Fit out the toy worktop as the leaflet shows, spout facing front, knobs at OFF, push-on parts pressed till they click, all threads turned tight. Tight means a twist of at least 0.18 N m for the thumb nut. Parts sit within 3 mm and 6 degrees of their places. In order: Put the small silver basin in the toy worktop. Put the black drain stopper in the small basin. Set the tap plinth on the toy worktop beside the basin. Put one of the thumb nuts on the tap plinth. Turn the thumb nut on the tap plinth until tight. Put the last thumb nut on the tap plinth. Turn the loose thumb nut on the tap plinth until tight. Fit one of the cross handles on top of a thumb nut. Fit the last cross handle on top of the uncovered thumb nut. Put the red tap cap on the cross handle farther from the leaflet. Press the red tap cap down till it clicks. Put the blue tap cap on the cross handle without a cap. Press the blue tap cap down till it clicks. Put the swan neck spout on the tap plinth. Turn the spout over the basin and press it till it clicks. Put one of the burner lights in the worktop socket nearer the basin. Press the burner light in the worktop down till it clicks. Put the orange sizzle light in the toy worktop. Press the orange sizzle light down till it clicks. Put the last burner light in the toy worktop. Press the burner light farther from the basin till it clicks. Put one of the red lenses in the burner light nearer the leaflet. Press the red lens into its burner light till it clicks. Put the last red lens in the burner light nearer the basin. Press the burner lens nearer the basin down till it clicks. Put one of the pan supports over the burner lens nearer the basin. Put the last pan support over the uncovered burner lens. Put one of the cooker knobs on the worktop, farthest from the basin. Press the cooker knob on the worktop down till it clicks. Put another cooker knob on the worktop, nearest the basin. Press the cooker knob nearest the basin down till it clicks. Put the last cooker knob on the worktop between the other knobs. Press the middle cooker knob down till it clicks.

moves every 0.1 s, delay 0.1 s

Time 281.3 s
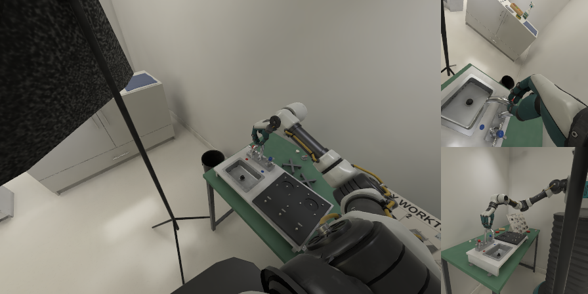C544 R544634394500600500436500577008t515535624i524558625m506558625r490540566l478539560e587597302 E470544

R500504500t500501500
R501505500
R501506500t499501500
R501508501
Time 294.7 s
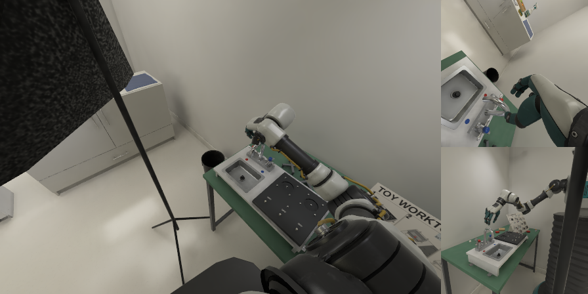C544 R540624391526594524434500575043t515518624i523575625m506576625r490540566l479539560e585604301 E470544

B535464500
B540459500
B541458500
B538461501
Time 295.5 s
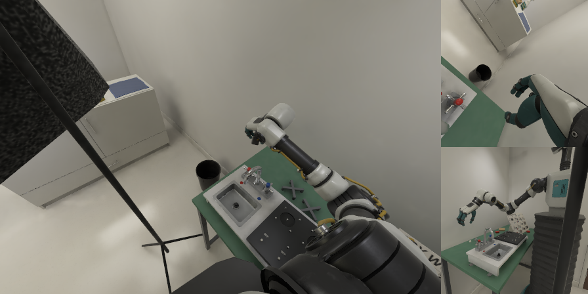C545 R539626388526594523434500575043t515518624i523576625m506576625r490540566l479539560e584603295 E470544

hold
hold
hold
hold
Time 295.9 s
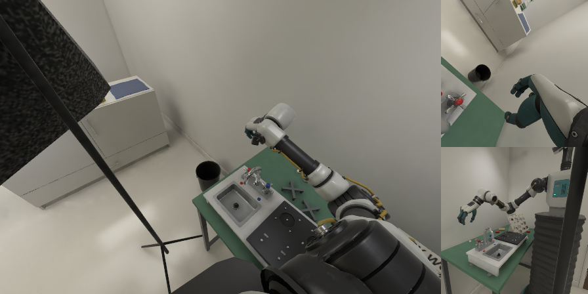C544 R540624390526593524434500575043t515518624i523576625m506576625r490540566l479539560e584604299 E470544

hold
hold
hold
hold
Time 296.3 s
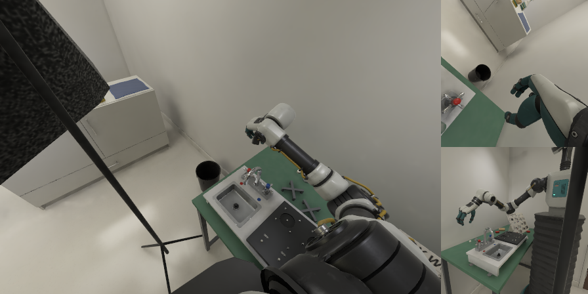C544 R540625390526594523434500575043t515518624i523576625m506576625r490540566l479539560e584604297 E470544

hold
R510505500499504501500
R522513502498509502500
R534522504497515504500
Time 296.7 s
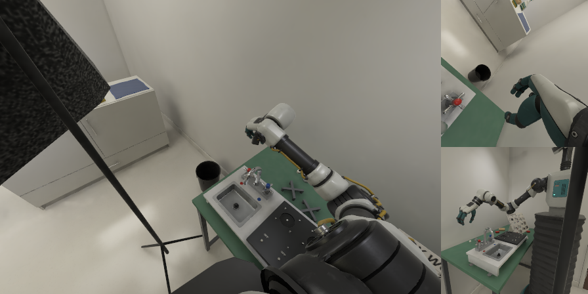C544 R542626390526594522436500577043t515518624i523576625m506576625r490540566l479539560e587602297 E470544

R540526504497518505500
R545529504497519506500
R546529503497519506500
R545529503497519506500
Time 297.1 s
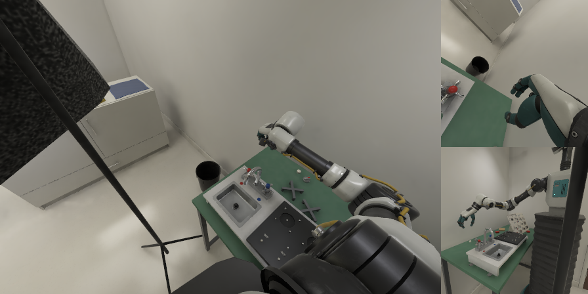C544 R558637392523597512456500590043t515518624i523576625m506576625r490540566l479539560e596593293 E470544

R545530503498520506500
R546530504499520506500
R546529504499520506500
R546530503499519507500
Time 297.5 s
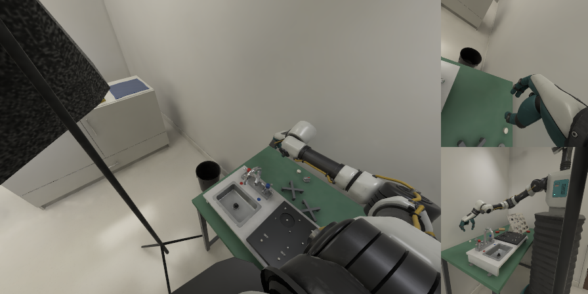C544 R575649393517598504481500598043t515518624i523576625m506576625r490540566l479539560e598592291 E470544

R545530503500519507500
R546530503500519506500
R545529503501520506500
R545531503501520506500
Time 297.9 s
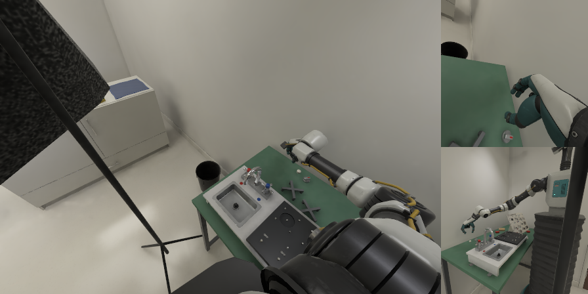C544 R593662394508600499506500600043t515518624i523576625m506576625r490540566l479539560e594598291 E470544

R541532502501519506500
R529530501501514504500
R515524500501508502500
R505514499
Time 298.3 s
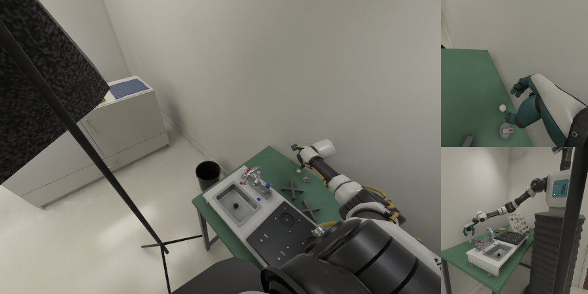C544 R607674395500600499529501596043t515518624i523576625m506576625r490540566l479539560e586604295 E470544

hold
hold
hold
hold
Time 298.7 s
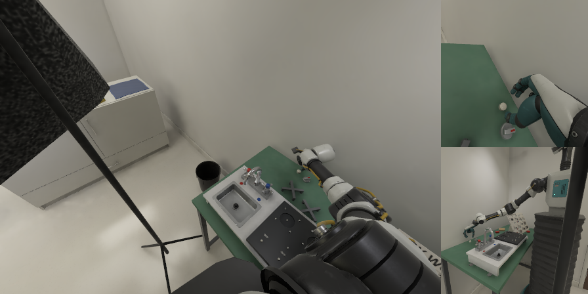C544 R608677395500600500530500596043t515518624i523576625m506576625r490540566l479539560e584605296 E470544

R498497499500501500500
R498496499
hold
hold
hold
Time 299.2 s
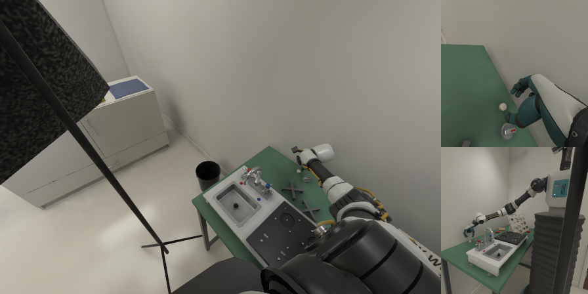C544 R608677395500600500531500595043t515518624i523576625m506576625r490540566l479539560e584605296 E470544

R498510498t500505500i500496500m500495500
R498522497
R497527497i500496500
R499521498500499499500t500507499i500497500m500497499r500500499l500500499
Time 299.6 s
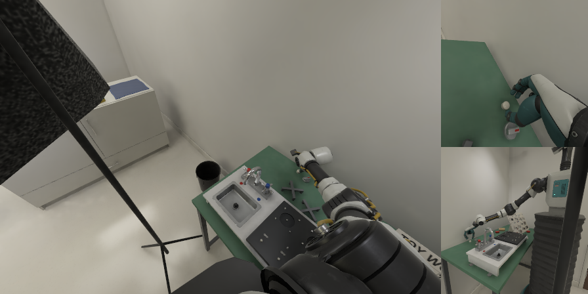C544 R608684395499600500530500595034t515522624i523572625m506571625r490540566l479539560e579608299 E470544

R499513499t499500500i501500500m500499500l500499500
R498507498t501512497i500494499m500494498r500500498l500500499
R498502498t500498500i500499500m500501500r500500501l500500501
Rt500497501i500500501m500501501r500500501
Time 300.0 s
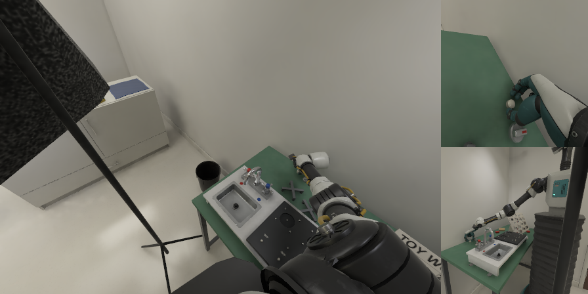C544 R608688395500600500530500596023t515530623i524568625m506567624r490540565l479539559e574608302 E470544

Ri500503501r500500501
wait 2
Rl500500499
hold
R499496497
hold
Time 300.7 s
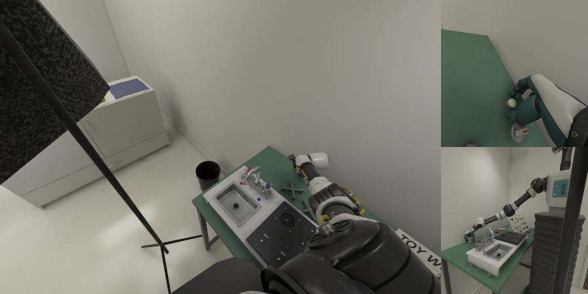C544 R608689395500600500530500596033t515523625i524571626m506570626r490540566l478539559e574608302 E470544

hold
hold
Rt500506500i500494500m500495500
hold
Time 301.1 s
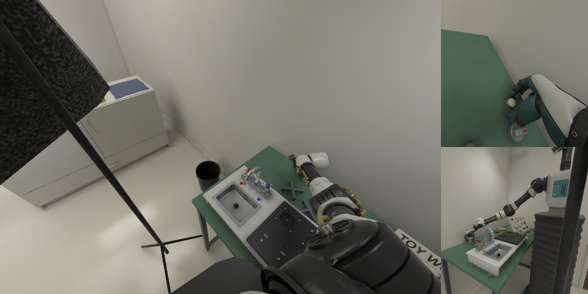C544 R608688395500600500530500596031t515524625i524570626m506569626r490540566l478539559e574608302 E470544

Rt500506500i500493500m500494500
Rt500505500i500493500m500494500
Rt500505500i500494500m500494500
Rt500505500i500493500m500494500
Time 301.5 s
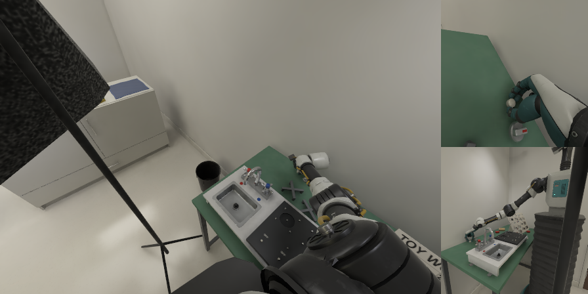C544 R608688395500600500530500596017t515530625i524561626m506562626r490540566l478539559e574608302 E470544

Rt500502499i500497499m500499499
Rt501507498i499496498m500498498r500500499
Rt501512496i499495497m500496497r500500497l501500498
Rt502514496i499494498m500495498
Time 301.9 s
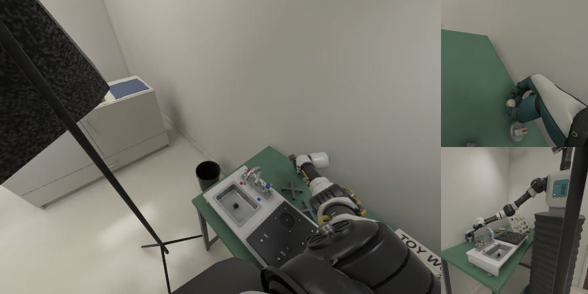C544 R608688395500600500530500596015t515531625i524560625m506561625r490540565l478539559e574608302 E470544

Rr500500497l501501497
R499493498r500500497
R498488498501501500500t502511497i498493498l501500498
R496476497500507500500r500500497l500500498
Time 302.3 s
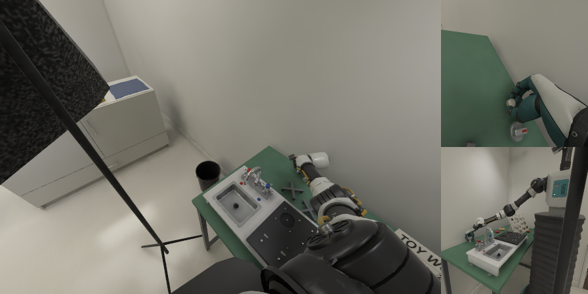C544 R608687395500600500530500595014t515532624i524560626m507561625r490540562l479540556e576608300 E470544

R491466496500513500500
R483463492500518500500r500500497l500500498
R475468487500520500500
R466472480500520500500r500501497l500501498
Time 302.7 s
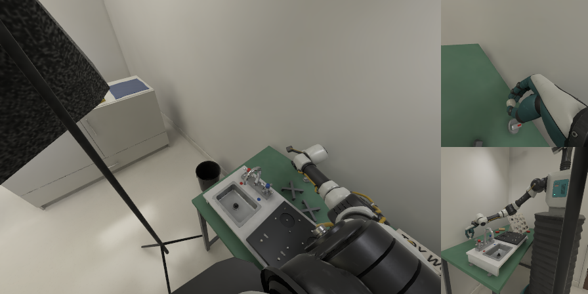C544 R603675392500600500549500587014t515532624i524560626m506561625r490540559l479540553e585607291 E470544

R461472475500519500500
R458474467500518500500
R459477463500516501500r500501499l500501499
R461479458499514501500
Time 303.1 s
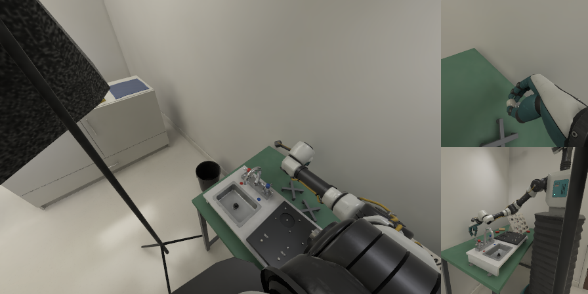C544 R588665381501600501568499573014t515532624i524560626m506561625r490541557l478541552e592606284 E470544

R464480455499512501500
R468481452499510501500r499502499
R472483450499509501500
R476484448499509500500
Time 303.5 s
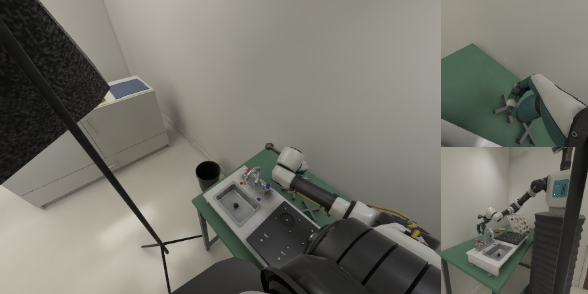C544 R576658363500600501578499562014t515532624i524560626m506561625r490543556l478542551e598601278 E470544

R478485446498508500500
R481485446498507500500
R483487445498507501500e525450507
R485491442499507501500e519464499
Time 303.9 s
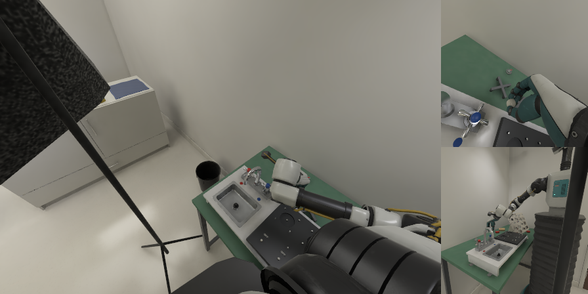C544 R569652342501600501584499554014t515532624i524560626m506561625r490543556l478542551e606590275 E470544

R488495445499506500500e511485486
R493501459499504500500e497525463
R495506476499503500500e483548451
R496510486
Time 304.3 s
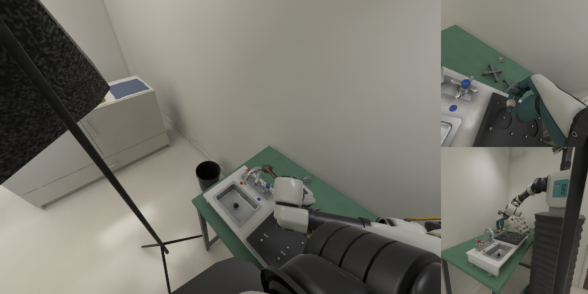C544 R566652326500600501588499548014t515532624i524560626m506561625r490543556l478542551e606594264 E470544

R496510489499501500500
R497510489499501500500
R497509489
R497510489500501500500
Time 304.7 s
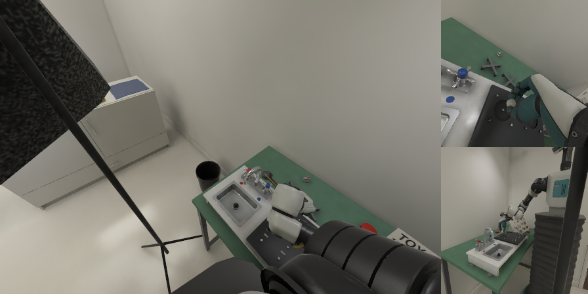C544 R566656321500600500588500547014t515532624i524560626m506561625r490543556l478542551e599606251 E470544

R497516492
R497520496
R498515499
R498506501
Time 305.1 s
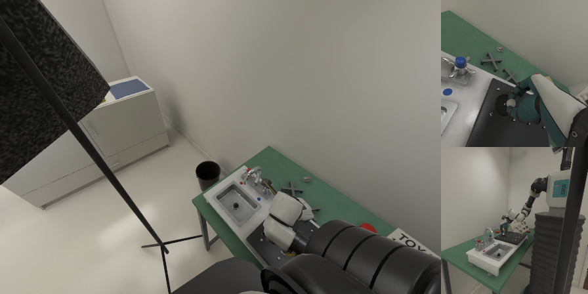C544 R565662319500600500589500546014t515532624i524560626m506561625r490543556l478542551e591613243 E470544

hold
hold
hold
hold
R498499500
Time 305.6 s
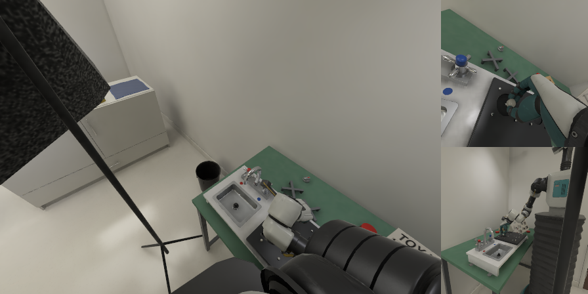C544 R565663319500600500589500547014t515532624i524560626m506561625r490543556l478542551e591614243 E470544

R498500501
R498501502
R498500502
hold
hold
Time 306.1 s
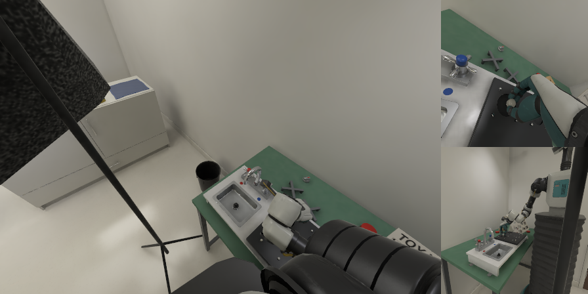C544 R565663320500600500589500546014t515532624i524560626m506561625r490543556l478542551e591614243 E470544

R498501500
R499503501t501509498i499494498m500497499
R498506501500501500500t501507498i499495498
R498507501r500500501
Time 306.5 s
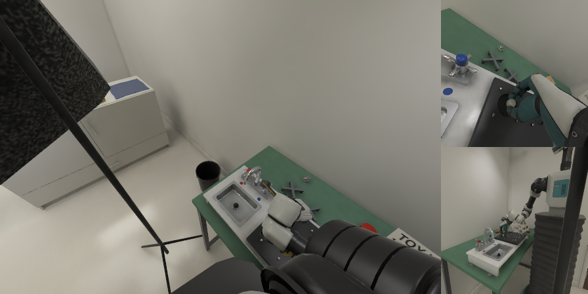C544 R565664320500600500589500546014t515531624i524560626m507561625r490543556l478542551e590615243 E470544

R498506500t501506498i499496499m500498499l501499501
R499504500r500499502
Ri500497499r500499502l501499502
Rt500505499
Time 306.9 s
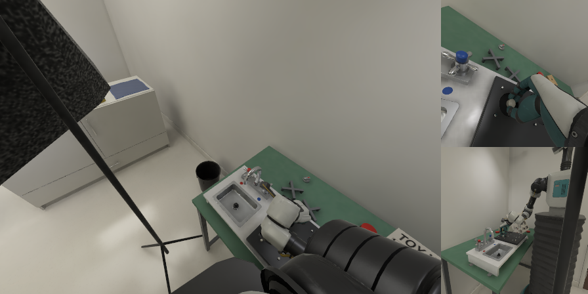C544 R565667320500600500589500546015t515531624i524560626m507561625r490542558l479541552e588616242 E470544

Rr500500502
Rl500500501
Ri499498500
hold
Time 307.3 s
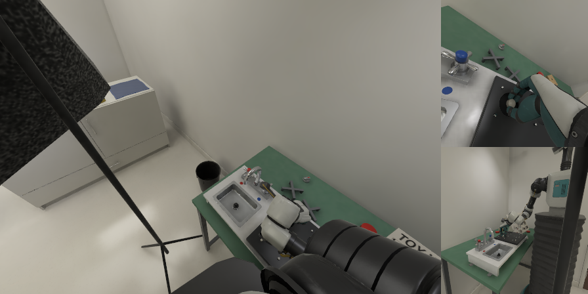C544 R565667320500600500589500546015t515531624i524559625m507561625r490542560l478541554e588616242 E470544

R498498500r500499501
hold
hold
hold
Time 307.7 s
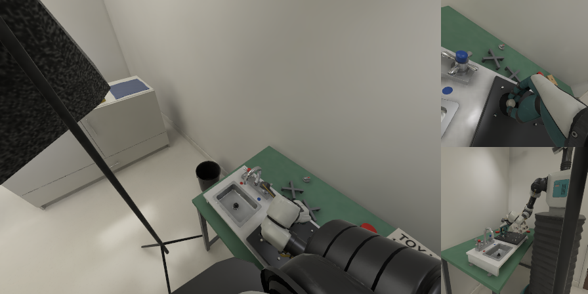C544 R565666320500600500589500546016t515530625i524560626m507561626r490541560l478541554e588616242 E470544

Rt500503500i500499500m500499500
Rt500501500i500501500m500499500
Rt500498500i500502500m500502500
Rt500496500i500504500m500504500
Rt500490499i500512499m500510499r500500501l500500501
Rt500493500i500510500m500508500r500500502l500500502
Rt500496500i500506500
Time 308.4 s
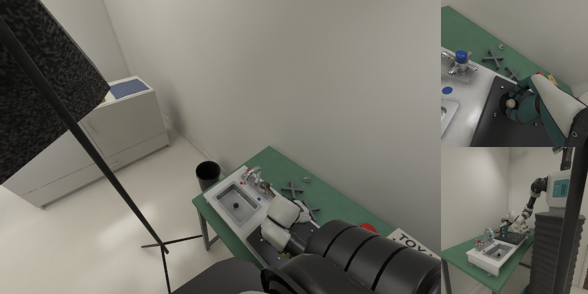C544 R565666320500600500589500546032t515523624i524570625m507570625r490541561l478541555e588616242 E470544

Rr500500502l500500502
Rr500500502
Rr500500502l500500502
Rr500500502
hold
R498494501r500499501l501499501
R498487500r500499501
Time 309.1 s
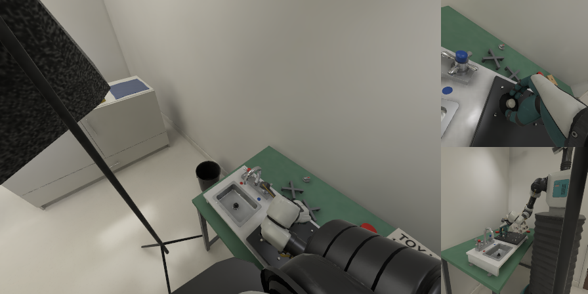C544 R565666320500600500589500546034t515522625i524571626m507571625r490541565l478541558e588616242 E470544

R504484502
R513489506l501499501
R520495509
R515500507
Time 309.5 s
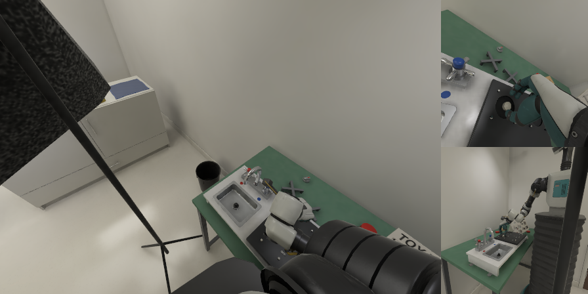C544 R569662321500600500589500546034t515522625i524571626m507571625r490540566l479539559e602602252 E470544

R505502503
R498503500
R496504499
R497507500
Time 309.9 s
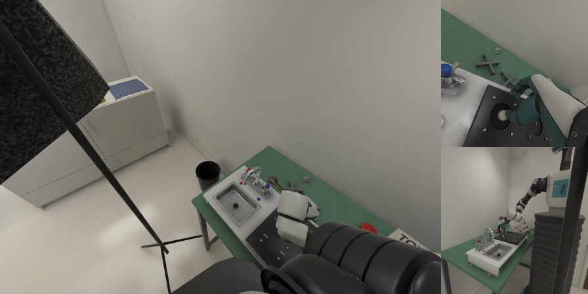C544 R571663322500600500589500546034t515522625i524571626m507571625r490540566l479539560e604599253 E470544

R498510500
R499512501t500501500
R499514500
R500514499
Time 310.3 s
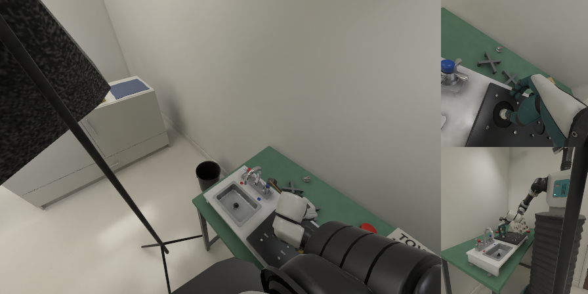C544 R571666323499600501589500546032t514524624i524571626m507571625r490540566l479539560e601604251 E470544

Rt502498501
R503511500t503495502
Rt503494502
Rt504493503
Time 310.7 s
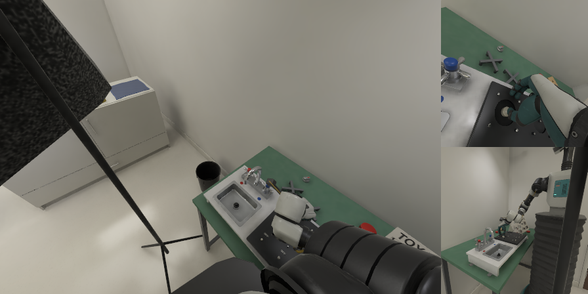C544 R571666324498600500589501546029t513527623i524571626m507571625r490540566l479539560e601604252 E470544

R504509500t504490503i499502500m500502500
R504504500t505489503
R504499500t505488503
R502494500t505488502
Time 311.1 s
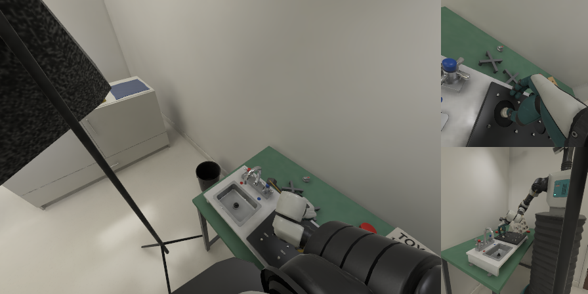C544 R571666323498600500589502546033t514524624i523573626m507572625r490540566l479539560e603602253 E470544

R498488496
R492479488501500498500t500498500
R487476478t497505499
R484478472t497506499
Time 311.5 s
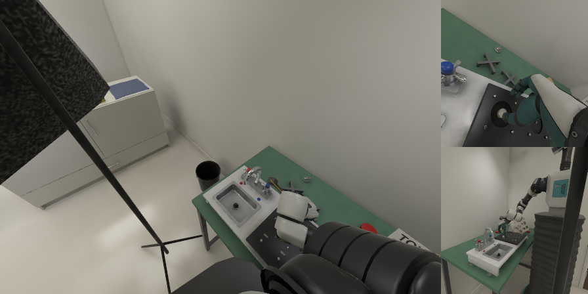C544 R570660320500600500589500546043t518515626i523573626m507573625r490540566l479539560e604598251 E470544

R484485472
R486490478
R489494486
R494497494
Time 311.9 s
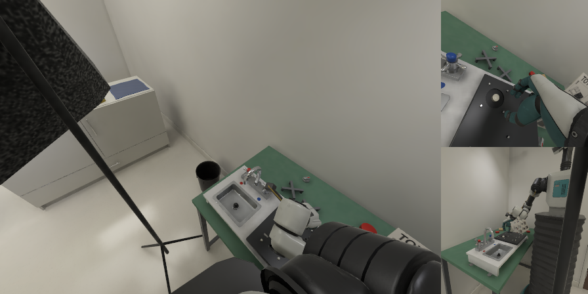C544 R565655310500600500589500546038t516520625i523573626m507573625r490540566l479539560e594609237 E470544

hold
hold
hold
hold
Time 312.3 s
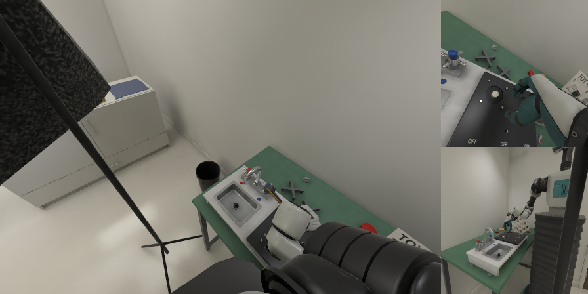C544 R565655309500600500589500546038t515520625i523573626m507573625r490540566l479539560e593609236 E470544

hold
R496499500
hold
R497500500
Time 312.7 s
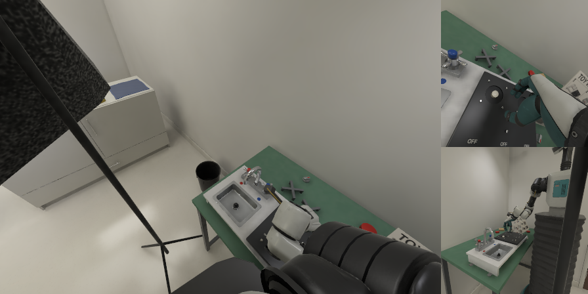C544 R565655309500600500589500546038t515520625i523573626m507573625r490540566l479539560e592610235 E470544

hold
hold
hold
B499500498
B497502491
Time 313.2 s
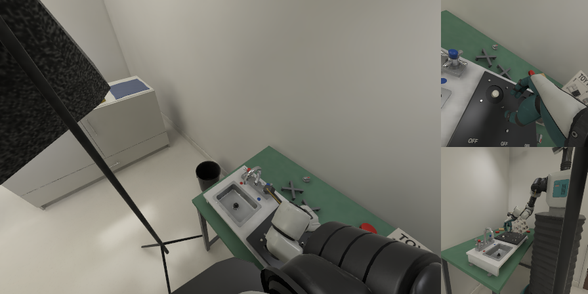C544 R565655309500600500589500546038t515520625i523573626m507573625r490540566l479539560e592610235 E470544

B493504481
B488507469
B484510459
R498498497 B481513449
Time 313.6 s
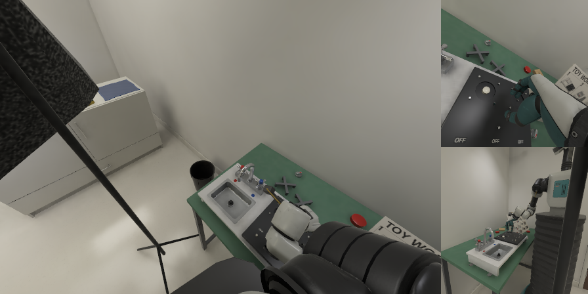C544 R564655308500600500589500546038t516520625i523573626m507573625r490540566l479539560e592610233 E470544

B478515441
B475516433
B472518427
B471519423
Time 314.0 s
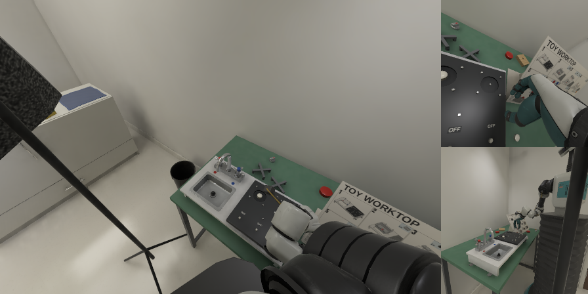C544 R564655309500600500589500546038t515520625i523573626m507573625r490540566l479539560e592610234 E470544

B470520418
B470520418
B470521419
B471521420
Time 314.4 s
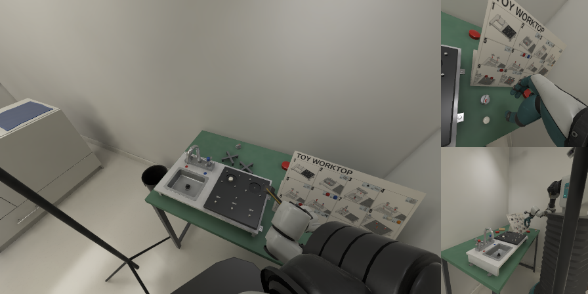C544 R564655309500600500589500546038t515520625i523573626m507573625r490540566l479539560e591611235 E470544

B472520422
B473518426
B475516434
B478514441
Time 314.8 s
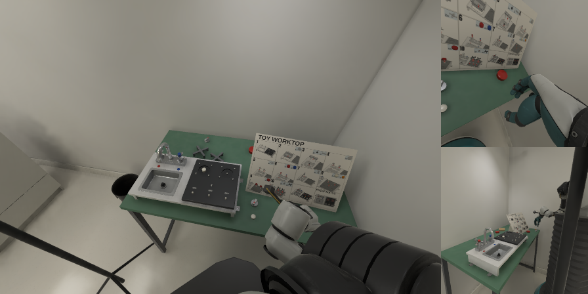C544 R564655310500600500589500546038t515520625i523573626m507573625r490540566l479539560e592611236 E470544

B481512450
B484510459
B488507469
B493504480
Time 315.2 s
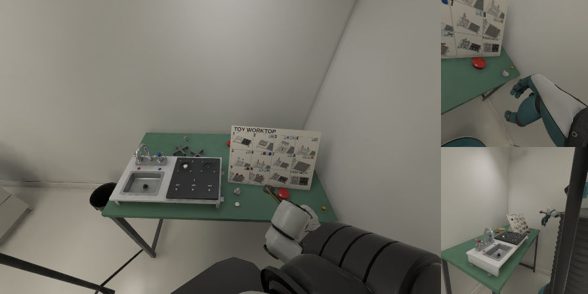C544 R564655310500600500589500546038t515520625i523573626m507573625r490540566l479539560e592611236 E470544

B497502491
hold
hold
hold
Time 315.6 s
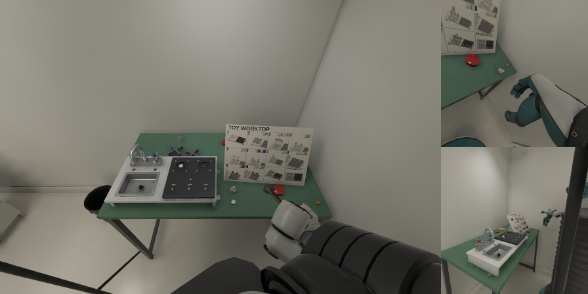C544 R565655310500600500589500546038t515520625i523573626m507573625r490540566l479539560e592610235 E470544

hold
R498501510500502500500
R499505524500505500500
R506510543500511500500
